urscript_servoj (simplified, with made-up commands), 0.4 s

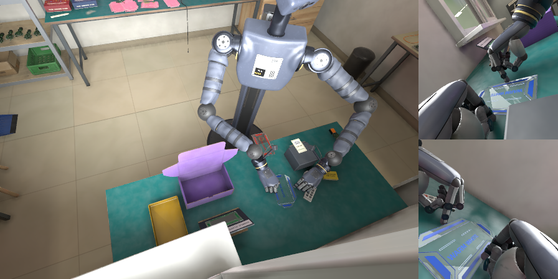R joints 46 7 -69 75 23 -33 37, 584 147 792, 18 35 -92, 76 55 36, 0, tips 21 44 80, 17 49 125, 6 44 74, -10 41 66, -22 39 60. L joints 35 63 -63 93 121 -13 -55, 549 257 792, 27 -32 -91, -74 54 -41, 0, tips 21 -44 80, 17 -46 124, 6 -44 74, -10 -40 66, -22 -39 60. Torso joints 674. Base. Camera 1010 -158 1784, -54 -5 -84, -18 98 6
right: servoj([0.8017, 0.1285, -1.2097, 1.3034, 0.3956, -0.5781, 0.6529])
right: rq_move(255)
right: set_thumb([0.021, 0.044, 0.080])
right: set_index([0.017, 0.049, 0.125])
right: set_middle([0.006, 0.044, 0.074])
right: set_ring([-0.010, 0.041, 0.066])
right: set_little([-0.022, 0.039, 0.060])
left: servoj([0.6187, 1.1028, -1.1069, 1.6266, 2.1121, -0.2298, -0.9587])
left: rq_move(255)
left: set_thumb([0.021, -0.044, 0.080])
left: set_index([0.017, -0.046, 0.124])
left: set_middle([0.006, -0.044, 0.074])
left: set_ring([-0.010, -0.040, 0.066])
left: set_little([-0.022, -0.039, 0.060])
set_torso([0.674])
set_base([0.000, 0.000, 0.0000])

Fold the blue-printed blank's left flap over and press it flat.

right: servoj([0.7987, 0.1192, -1.2211, 1.2680, 0.4058, -0.5689, 0.6451])
right: set_index([0.018, 0.045, 0.124])
right: set_middle([0.006, 0.043, 0.075])
right: set_little([-0.023, 0.039, 0.059])
left: servoj([0.6717, 1.1039, -1.1580, 1.6346, 2.0758, -0.2219, -0.8944])
left: set_thumb([0.022, -0.044, 0.081])
left: set_index([0.017, -0.047, 0.124])
left: set_ring([-0.010, -0.041, 0.067])
left: set_little([-0.023, -0.039, 0.059])
set_base([0.000, 0.000, -0.0002])
